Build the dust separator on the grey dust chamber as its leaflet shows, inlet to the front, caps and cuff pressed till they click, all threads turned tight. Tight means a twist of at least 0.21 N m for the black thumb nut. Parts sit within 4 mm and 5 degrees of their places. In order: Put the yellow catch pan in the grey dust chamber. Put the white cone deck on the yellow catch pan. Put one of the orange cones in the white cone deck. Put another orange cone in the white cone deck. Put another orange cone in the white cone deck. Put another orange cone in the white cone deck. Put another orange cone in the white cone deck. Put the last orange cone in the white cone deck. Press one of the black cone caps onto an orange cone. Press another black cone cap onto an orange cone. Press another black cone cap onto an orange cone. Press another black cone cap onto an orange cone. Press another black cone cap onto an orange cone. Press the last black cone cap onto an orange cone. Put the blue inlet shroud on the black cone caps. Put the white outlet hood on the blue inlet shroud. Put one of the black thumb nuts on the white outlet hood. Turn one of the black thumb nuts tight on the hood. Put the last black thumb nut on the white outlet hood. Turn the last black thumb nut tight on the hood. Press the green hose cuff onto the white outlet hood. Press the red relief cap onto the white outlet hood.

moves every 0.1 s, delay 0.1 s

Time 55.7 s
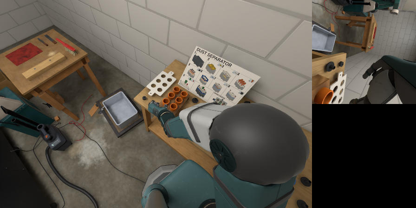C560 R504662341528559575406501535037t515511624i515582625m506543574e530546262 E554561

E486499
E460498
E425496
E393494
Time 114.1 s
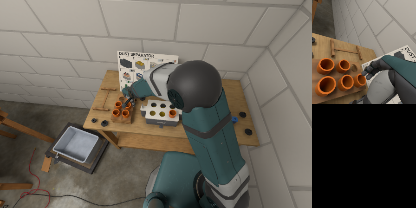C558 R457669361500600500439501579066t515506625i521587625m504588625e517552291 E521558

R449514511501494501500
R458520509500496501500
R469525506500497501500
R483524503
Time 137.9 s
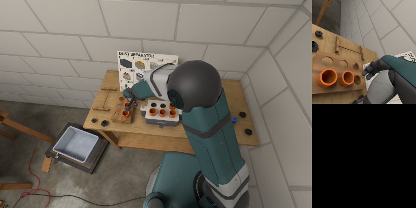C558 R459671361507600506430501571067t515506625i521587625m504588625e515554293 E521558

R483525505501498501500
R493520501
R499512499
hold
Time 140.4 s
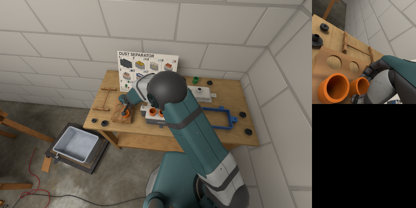C558 R451689364507599508426500568039t515520624i522573625m504574625e506567301 E521558

R500488500t500511498i499492499
R500490500
R500495500
Rt501512498i500492498
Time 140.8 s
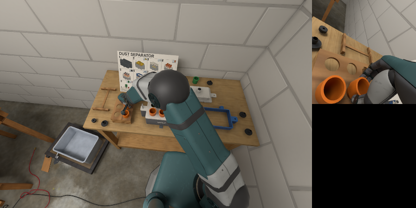C558 R451686364507599508426500568038t515520624i521573626m504574625e507565300 E521558

hold
R501498500i500491498
R501490500t501513498
R500478500m501496499
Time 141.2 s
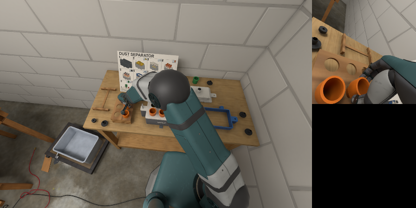C558 R451685364507599508426500568038t515520624i521573625m504574625e507565300 E521558

R501465499
R503456499
R509450500500501500500
R518449500500502500500
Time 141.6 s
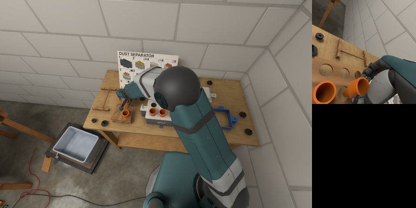C558 R452672364507599508426500568038t515520624i522572625m504574625e512558295 E521558

R530456499499504500500
R541465498499506500500
R549478499499508500500
R554488499500509499500
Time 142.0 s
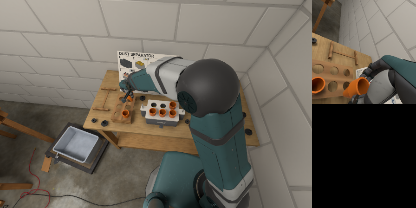C558 R463654363507599508430500572038t515520624i522572625m505574625e522546286 E521558

R557496499500509499500
R558501499500510499500
R558506499499511500500t502514497i499491498m500495499
R557511500499511500500
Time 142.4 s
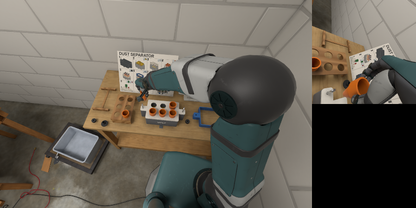C558 R485651362508599507440499580038t515520624i522572625m505574625e533540280 E521558

R553521500500510499500
R546530500500509499500
R531537500500506499500
R516539501500503500500
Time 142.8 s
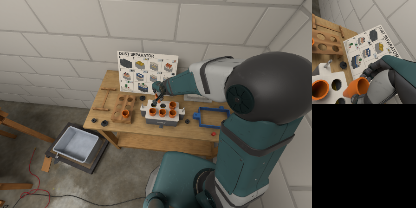C558 R505659362509599505453500588038t516520624i521573625m504574625e538540281 E521558

R507539501
R503536500
R502529500500500500500
R501521500t501510498i499493499m500497499
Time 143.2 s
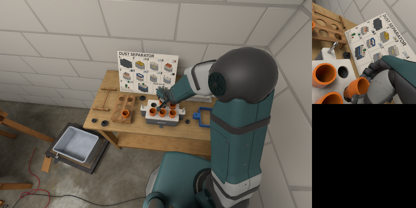C558 R509675361509599505455500590038t516520624i521573625m504574625e535546292 E521558

R500512500t500503500i500498500m500499500
R500504500t500499500i500501500m500501500
Rt500497500i500503500m500503500
Rt500496500i500505500m500505500
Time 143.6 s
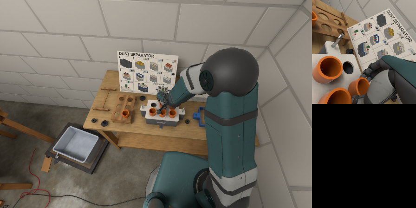C558 R510681362509599505455500590040t515518624i521573625m504574625e534550297 E521558

Rt500495500i500507500m500506500
Ri500505500m500504500
Rt500498500
hold
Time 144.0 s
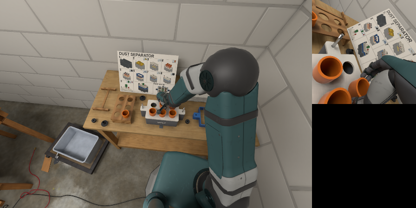C558 R510681362509599505455500590052t515513624i521580625m504580625e534550297 E521558

hold
R500489500t500494500i500505500m500505500
R497479499500499500500t500492500i500508500m500507500
R484473496500496500500t500493500i500507500
R470474493500493500500
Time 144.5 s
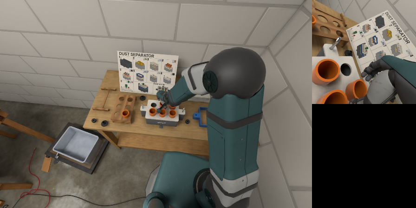C558 R509677362509599505455500589060t515509624i521584625m504584625e535547294 E521558

R456481491500490500500i500501500
R448490488500488500500m500501500
R444497487500487500500
R442500487500488500500
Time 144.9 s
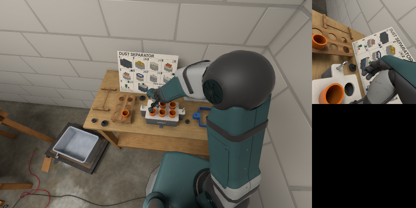C558 R493669358509599506444500583067t515506624i521588625m504587625e531544287 E521558

R442502486500488500500
R442504486500488501500
R443507486500489501500
R445512486500490501500
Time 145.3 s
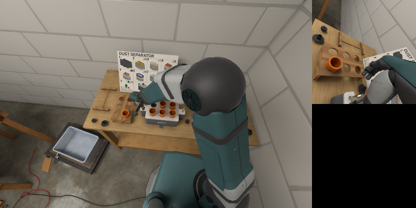C558 R470669353508599508430500571067t515505624i521588625m504588625e521547287 E521558

R453519488500492500500
R464525491500494500500
R479525494500497501500
R492521497500499501500
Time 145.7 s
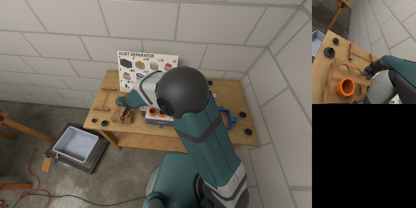C558 R452676349507599508422501562067t515505624i521588625m504588625e511555290 E521558

R498512498
hold
hold
hold
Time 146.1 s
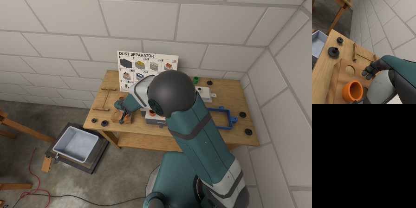C558 R449682349507599508421500561067t515505624i521588625m504588625e507558292 E521558

R501508500t500505500i500495500m500495500
R501516499
R501518499t500505500i500495500m500495500
R501513500t500503500i500499500m500499500
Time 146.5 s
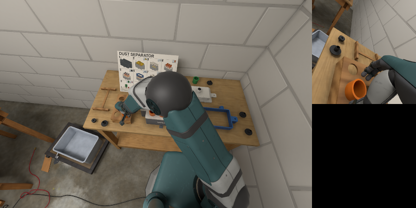C558 R449686348507599508421500562059t515509624i521584625m504584625e506560293 E521558

R501508500t500508500i500496500m500498500
Rt500502500i500498500m500499500
Rt500507500i500494500m500496500
Rt500504500i500495500m500495500
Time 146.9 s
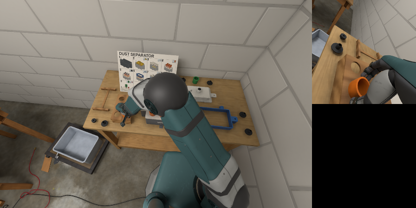C558 R450689348507599508421500562052t515514624i521581625m504582625e505563295 E521558

Ri500495500m500495500
Rt500503500i500495500m500495500
Rt500503500i500495500m500495500
Rt500504500i500495500m500495500
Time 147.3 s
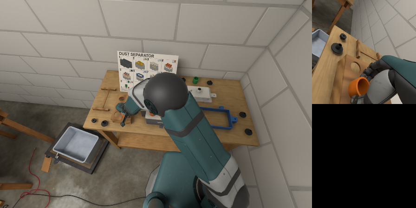C558 R450689348507599508421500562042t515518624i521575626m504576625e505563295 E521558

Rt500499500i500501500m500495500
Rt500503500i500498500m500499500
Rt500509498i500494498m500499499
Rt501515497i500491498m500498499
Rt500511498i500494499
